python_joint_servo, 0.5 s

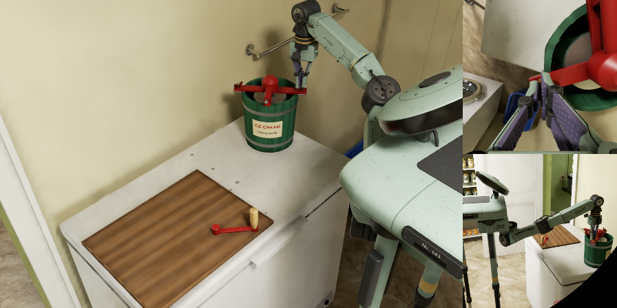R joints 54 118 -83 52 -70 112 -113, 768 -247 255, -1 1 -100, 89 45 0, 3. Torso joints 613. Base. Camera -250 749 1067, 65 -44 -62, -59 -81 -4
arm.servo_j([0.946, 2.066, -1.454, 0.910, -1.220, 1.958, -1.974])
arm.gripper.move(0.003)
torso.move(0.613)
base.move(0.000, 0.000, 0.000)

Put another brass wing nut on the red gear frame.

arm.servo_j([0.947, 2.063, -1.455, 0.916, -1.222, 1.953, -1.970])
arm.gripper.move(0.000)
